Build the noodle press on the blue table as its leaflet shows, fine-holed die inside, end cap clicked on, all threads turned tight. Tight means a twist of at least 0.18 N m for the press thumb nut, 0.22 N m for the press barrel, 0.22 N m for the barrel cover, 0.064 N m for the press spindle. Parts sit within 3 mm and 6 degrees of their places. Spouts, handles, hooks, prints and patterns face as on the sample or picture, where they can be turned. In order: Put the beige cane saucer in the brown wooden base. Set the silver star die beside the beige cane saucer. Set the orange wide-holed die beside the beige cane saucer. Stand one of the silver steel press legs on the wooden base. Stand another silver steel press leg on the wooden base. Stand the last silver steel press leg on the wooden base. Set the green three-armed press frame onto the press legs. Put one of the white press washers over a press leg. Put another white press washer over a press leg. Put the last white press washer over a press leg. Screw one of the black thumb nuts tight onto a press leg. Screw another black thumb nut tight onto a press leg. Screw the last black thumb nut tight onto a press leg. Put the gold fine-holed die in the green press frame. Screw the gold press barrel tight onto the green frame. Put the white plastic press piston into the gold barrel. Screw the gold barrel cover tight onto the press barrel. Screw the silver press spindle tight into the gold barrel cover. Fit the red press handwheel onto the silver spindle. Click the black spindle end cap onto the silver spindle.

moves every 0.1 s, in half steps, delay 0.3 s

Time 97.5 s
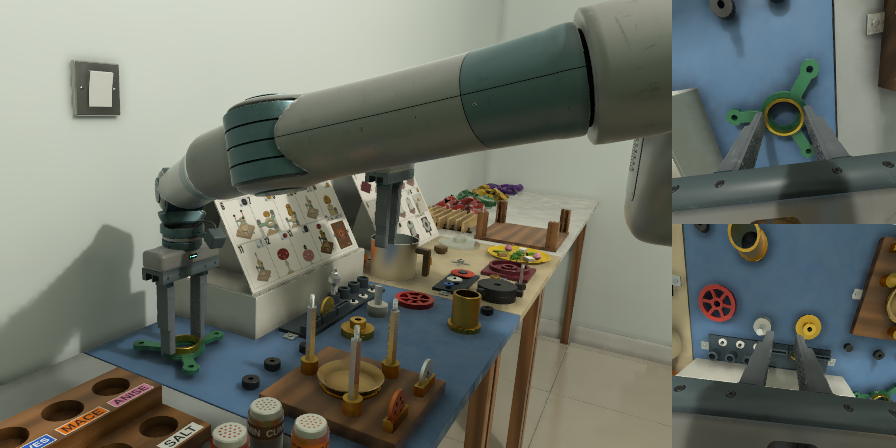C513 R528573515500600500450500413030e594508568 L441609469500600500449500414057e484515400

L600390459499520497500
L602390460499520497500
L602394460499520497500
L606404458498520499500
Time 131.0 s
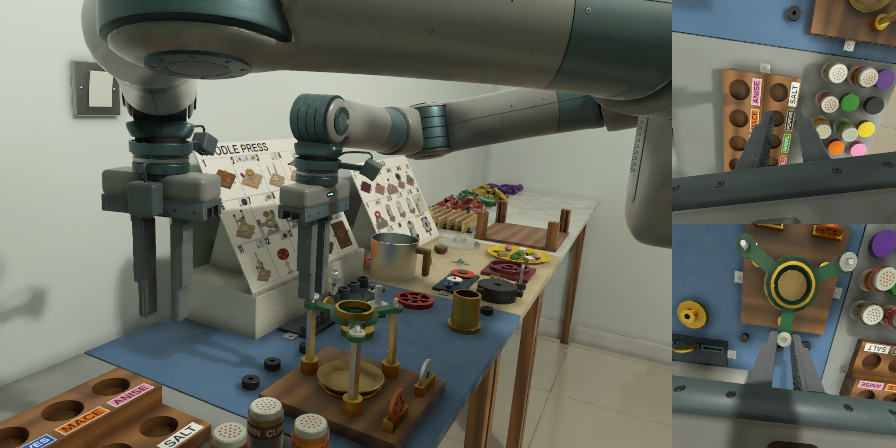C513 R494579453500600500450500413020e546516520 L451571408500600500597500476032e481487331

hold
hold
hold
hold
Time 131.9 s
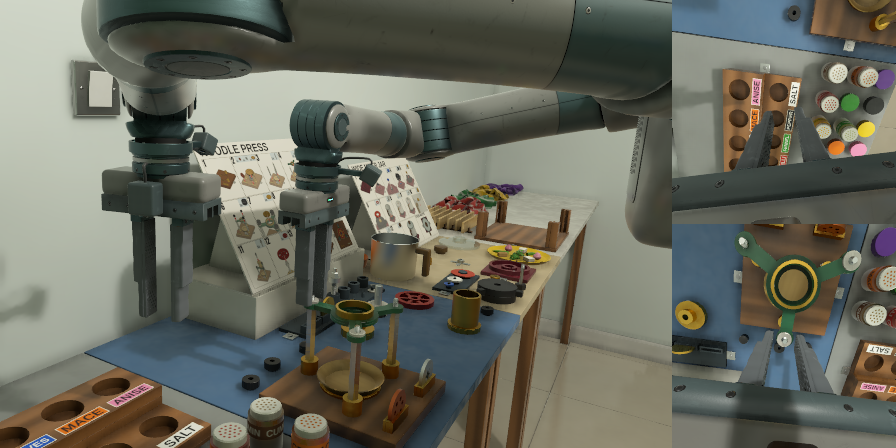C513 R494581453500600500450500413032e546518521 L451571408500600500597500476032e481487331

hold
R503480502
R505462511
R515456542
R526464576
R537480610
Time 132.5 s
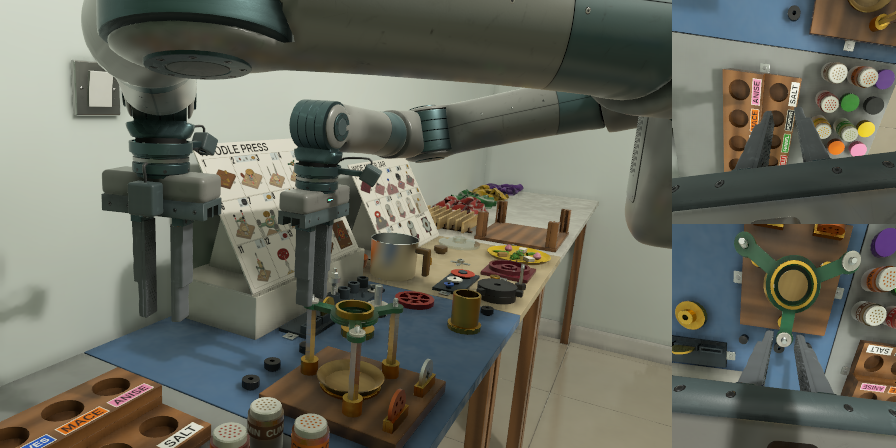C513 R494580453500600500450500413032e546518520 L451571408500600500597500476032e481487331

R545494630
R546506638e577498603
R548516639e582498600
R546526638
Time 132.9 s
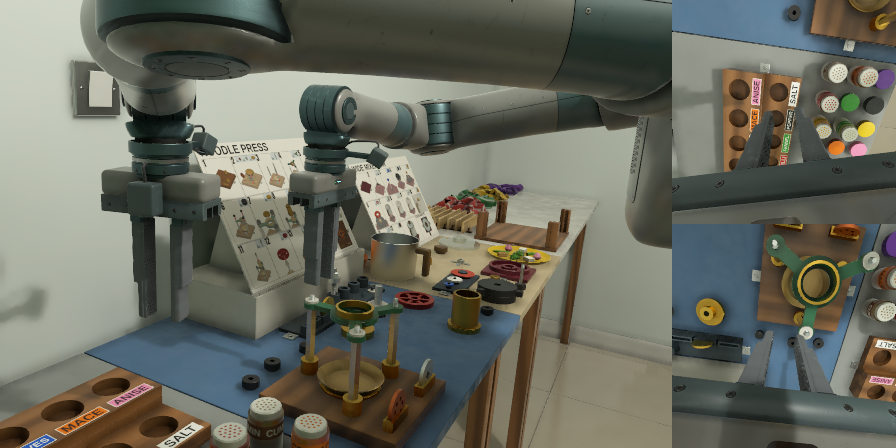C513 R498575464499600500450500413032e550515528 L451571408500600500597500476032e481487331

R546534638
R546544638
R545548637
R546550635
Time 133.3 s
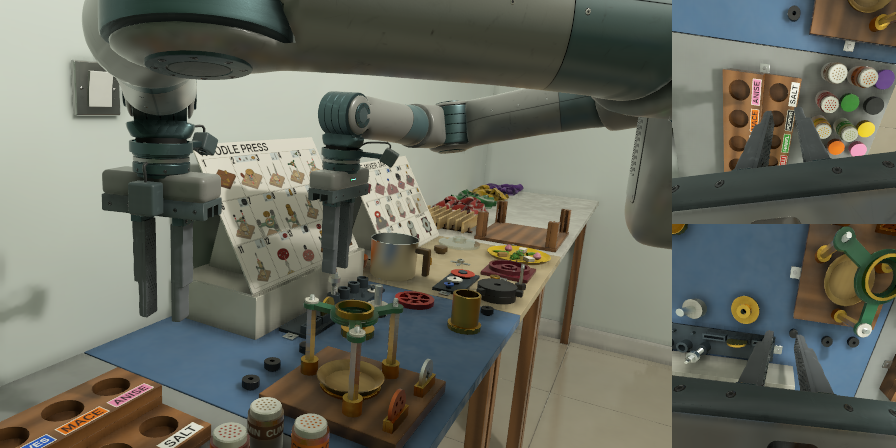C513 R504577483499600500450500413032e563515544 L451571408500600500597500476032e481487330

R546550635
R546550635
R546552635e587506547
R544550634e583502542
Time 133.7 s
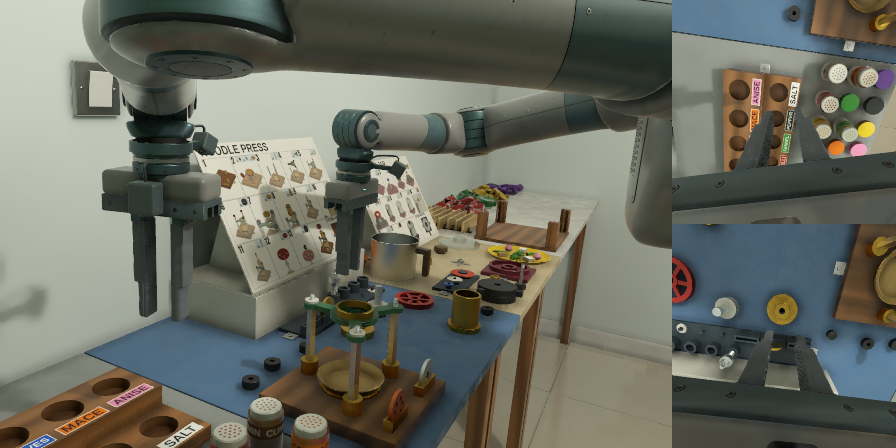C513 R510584504500600500450500413032e578517556 L451571408500600500597500476032e481487330

R546552635e579500537
R546552635
R546550635
R544550631
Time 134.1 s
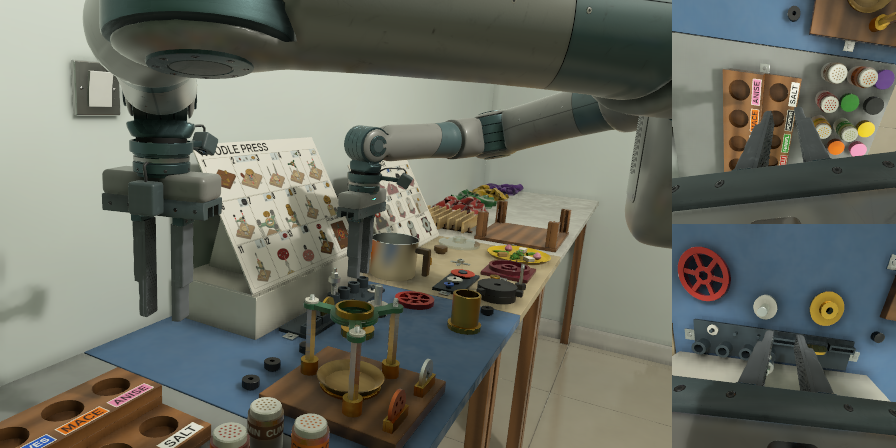C513 R517593527500600500450500413032e592519564 L451571409500600500597500476032e481487330

R542546623
R533536600
R525526573
R515514542
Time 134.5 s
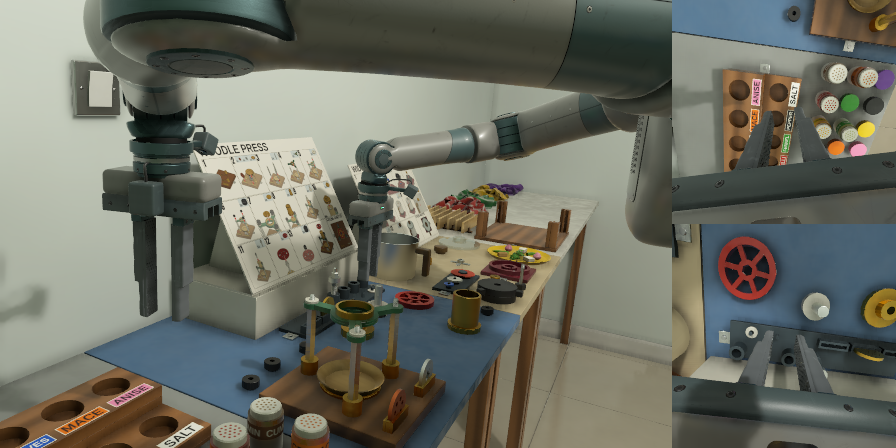C513 R524601548500600499450499413032e604519569 L451571409500600500597500476032e481487330

hold
hold
hold
hold
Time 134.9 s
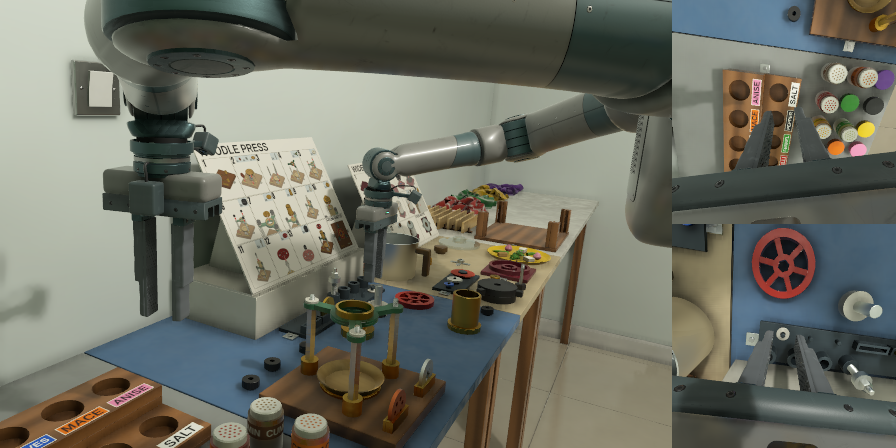C513 R528606559500600500450499413032e610520571 L451571409500600500597500476032e481487330

R503498499
hold
R501498498
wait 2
R501504498
R501512498
R502526497
R502538497
R504538498
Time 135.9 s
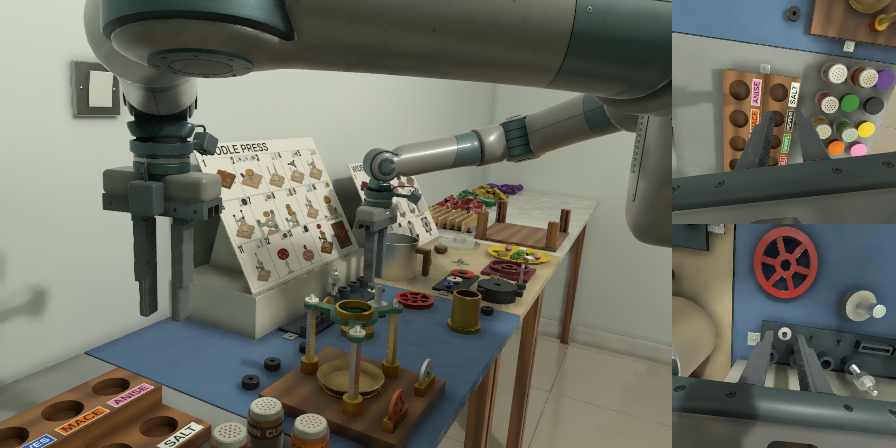C513 R528606560500600500450500413032e611520571 L451571409500600500597500476032e481487331

R503530499
R503516499
R503508499
hold
